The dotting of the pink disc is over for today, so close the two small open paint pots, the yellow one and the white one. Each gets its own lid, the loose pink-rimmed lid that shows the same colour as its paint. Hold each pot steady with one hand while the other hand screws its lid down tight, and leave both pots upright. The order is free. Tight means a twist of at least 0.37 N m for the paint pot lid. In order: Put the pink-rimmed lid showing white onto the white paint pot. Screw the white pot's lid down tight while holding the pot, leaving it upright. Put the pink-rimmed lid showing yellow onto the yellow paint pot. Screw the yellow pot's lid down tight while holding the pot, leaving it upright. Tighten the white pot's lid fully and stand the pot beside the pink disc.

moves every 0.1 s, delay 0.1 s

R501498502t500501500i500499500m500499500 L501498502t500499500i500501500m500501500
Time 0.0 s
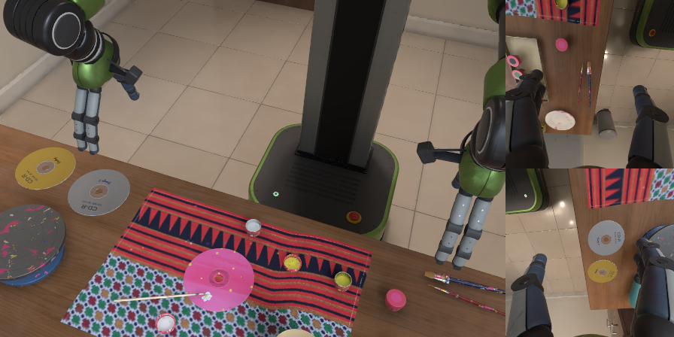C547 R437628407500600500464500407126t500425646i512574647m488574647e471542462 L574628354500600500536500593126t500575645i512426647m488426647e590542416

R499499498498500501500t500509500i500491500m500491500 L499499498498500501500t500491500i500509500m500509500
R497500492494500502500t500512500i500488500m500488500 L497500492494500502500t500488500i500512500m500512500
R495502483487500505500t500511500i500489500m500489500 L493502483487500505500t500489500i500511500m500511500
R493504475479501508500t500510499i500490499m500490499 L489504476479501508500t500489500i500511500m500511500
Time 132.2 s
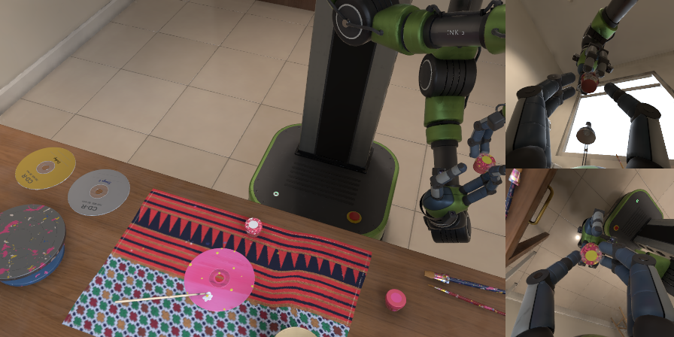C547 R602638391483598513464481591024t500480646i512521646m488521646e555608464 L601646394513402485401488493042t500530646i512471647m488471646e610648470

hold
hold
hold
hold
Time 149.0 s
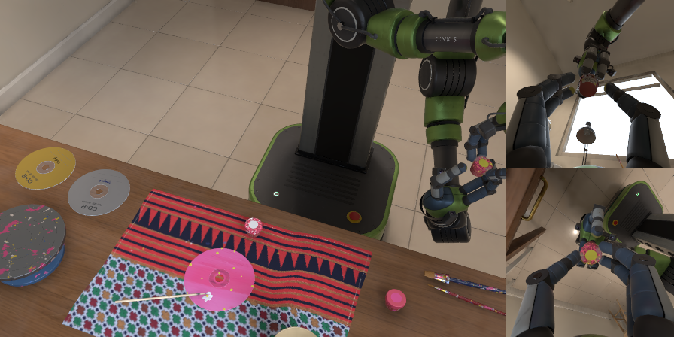C547 R602639392489598517464480591024t500479646i512521647m488520647e553609464 L601646394513402485401488493042t500530646i512471647m488471647e610648470

hold
hold
hold
hold
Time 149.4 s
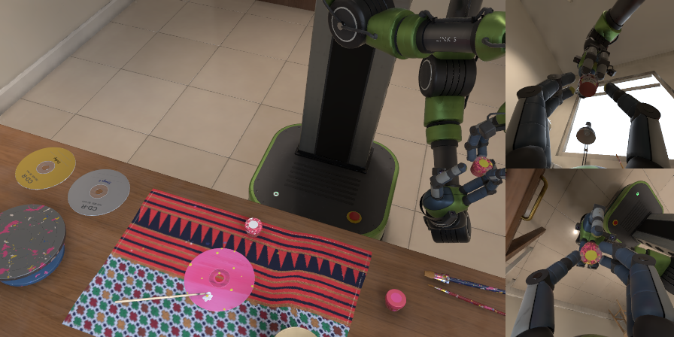C547 R602639392489598517464480591024t500479646i512521647m488520647e553609464 L601646394513402485401488493042t500530646i512471647m488471647e610648470

R499499501
hold
hold
hold
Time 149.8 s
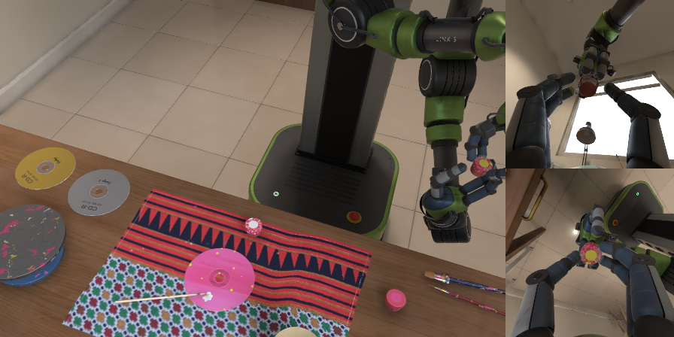C547 R602639392489598517464480591024t500479646i512521647m488520647e553609464 L601646394513402485401488493042t500530646i512471647m488471647e610648470

hold
hold
hold
hold
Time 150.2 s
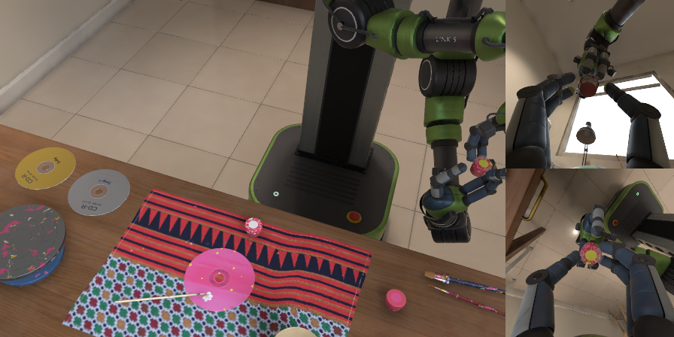C547 R602639392489598517464480591024t500479646i512521647m488520647e553609464 L601646394513402485401488493042t500530646i512471647m488471647e610648470

hold
hold
hold
hold
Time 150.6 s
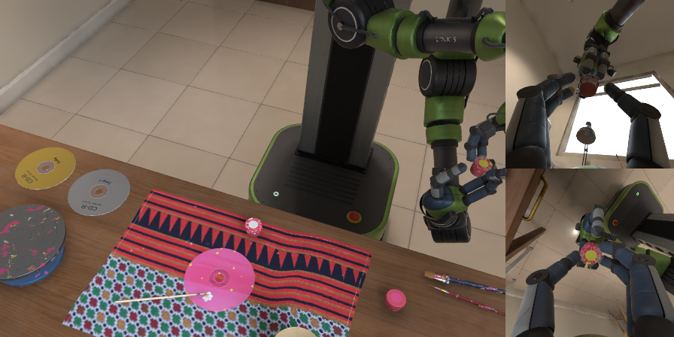C547 R602639392489598517464480591024t500479646i512521647m488520647e553609464 L601646394513402485401488493042t500530646i512471647m488471647e610648470

hold
hold
hold
hold
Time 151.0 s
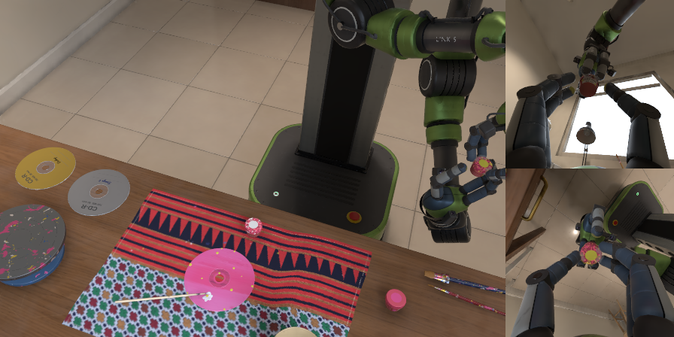C547 R602639392489598517464480591024t500479646i512521647m488520647e553609464 L601646394513402485401488493042t500530646i512471647m488471647e610648470

hold
L500499501t500495500i500506500m500505500
hold
L501499501t500495500m500505500
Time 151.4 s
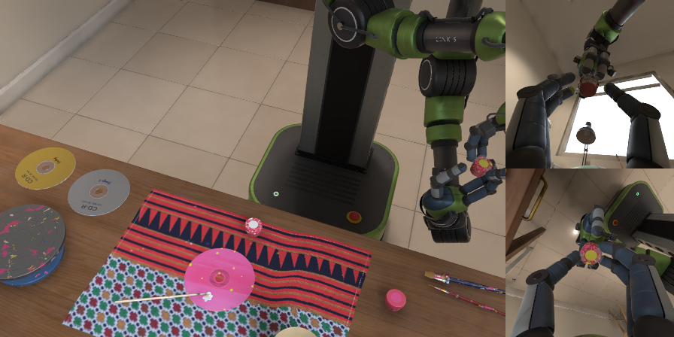C547 R602639392489598517464480591024t500479646i512521647m488520647e553609464 L601646394513402485401488493038t500528646i512473647m488472647e610648470

Lt500495500i500506500m500505500
Lt500495500i500506500m500505500
Lt500495500i500506500m500505500
Lt500495500i500506500m500505500
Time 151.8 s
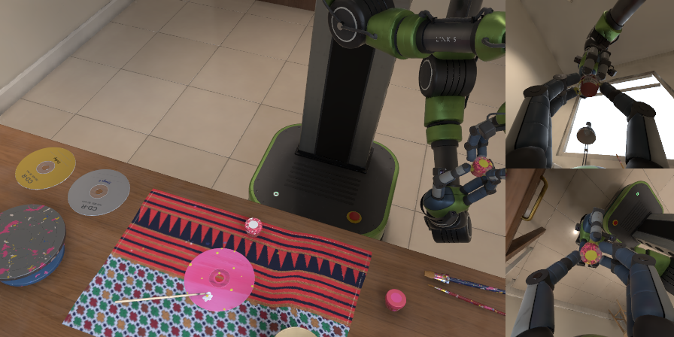C547 R602639392489598517464480591024t500479646i512521647m488520647e553609464 L601646394513402485401488493026t500522646i512480647m488478647e610648470

Lt500495500i500506500m500505500
Lt500499500i500506500m500505500
Lt500499500i500501500m500501500
Lt500491497i500506498m500505498
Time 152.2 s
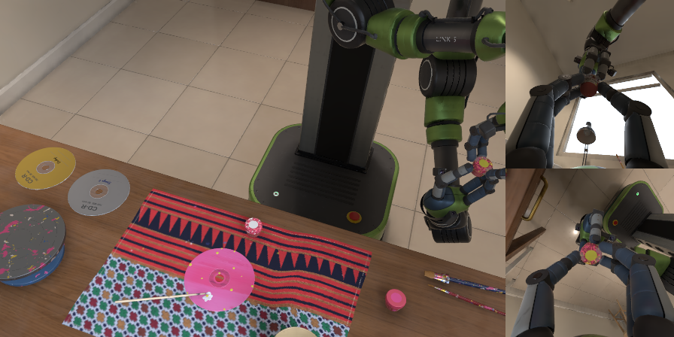C547 R602639392489598517464480591024t500479646i512521647m488520647e553609464 L601646394513402485401488493019t500520646i512485647m488482647e610648470

L499499501t500483493i500510495m500510496
Lt500479490i500515493m500514494
Lt500481491
Lm500515494
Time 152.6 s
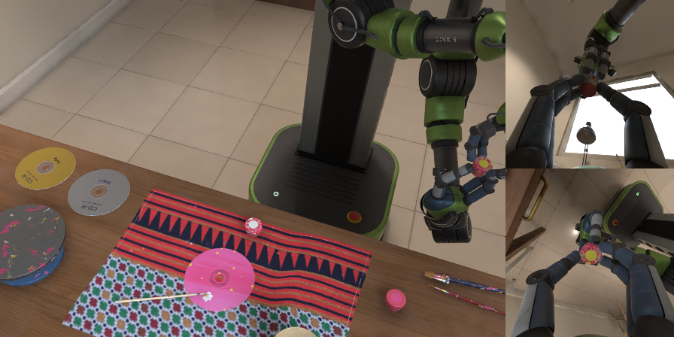C547 R602639392489598517464480591024t500479646i512521647m488520647e553609464 L601646394513402485401488493015t500517645i512486646m488483646e610648470

hold
R499498501500501500500t500511495i500491497m500493498 Lt500482493
R499498501500506501500t500514494i500489496m500490497
R499498501500513502500i500488496
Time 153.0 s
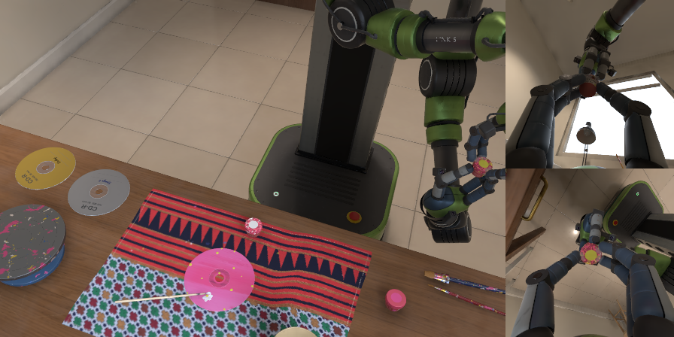C547 R602639392489598517464480591024t500480645i512521647m488520647e553609463 L601646394513402485401488493015t500516645i512486646m488483646e610648470

R499499501499523504500t500514495m500489497
R499499501499530505500
R499499501499530505500
R499499501499525505500
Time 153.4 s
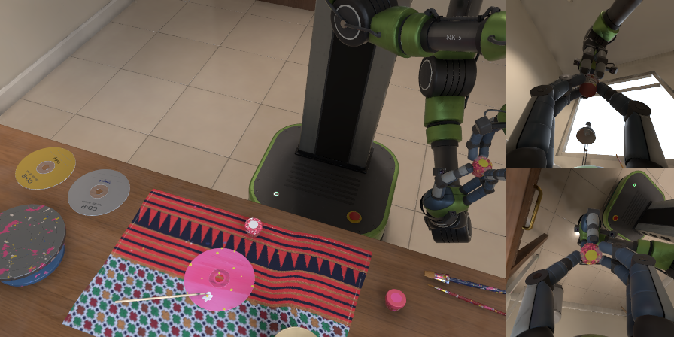C547 R602639392490598519487479597023t500480645i512521647m488521647e555606463 L601646394513402485401488493015t500517645i512486646m488483646e610648470

R499499501499517503500
hold
hold
hold
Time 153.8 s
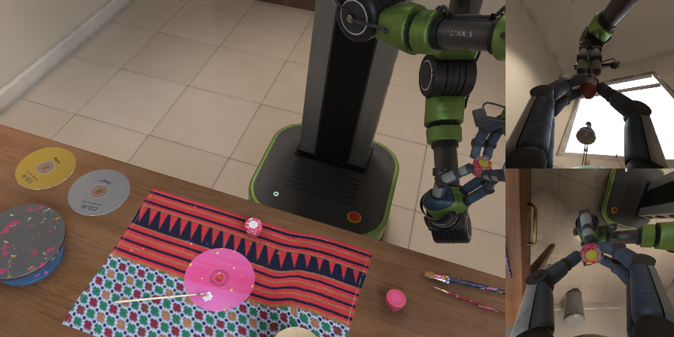C547 R602639391490597521505480598024t500480645i512521647m488521647e556604462 L601646393513402485401488493015t500517645i512486646m488483646e610648470

hold
hold
Rt500507498i500494498m500494498
Rt500499500i500499500m500499500
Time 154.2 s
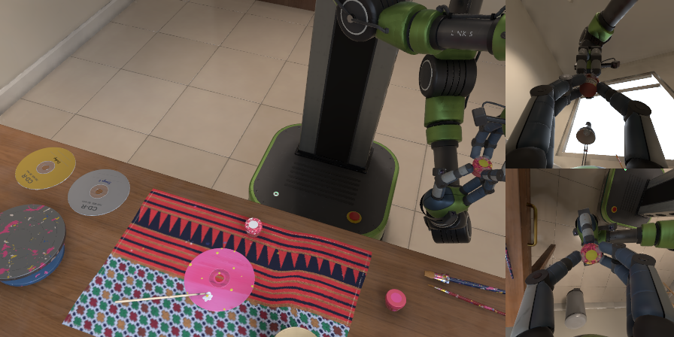C547 R602639391490597521506480598024t500480645i512521647m488521647e556604462 L601646394513402485401488493015t500517645i512486646m488483646e610648470

Rt500498500i500502500m500502500
Rt500498500i500503500m500503500
Rt500497500i500504500m500505500
Rt500495500i500505500m500507500
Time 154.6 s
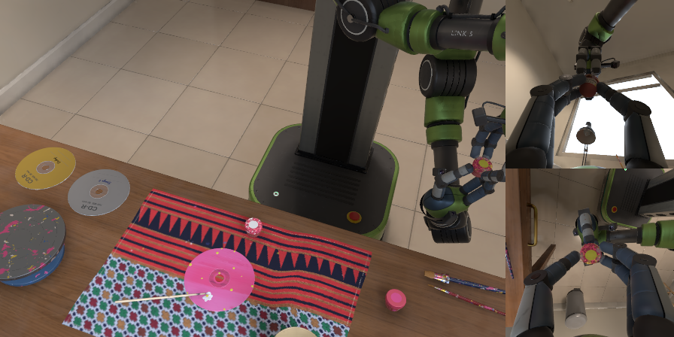C547 R602639391490597521506480598029t500477645i512523647m488523647e556604462 L601646394513402485401488493015t500517645i512486646m488483646e610648470

Rt500495500m500504500
hold
hold
hold
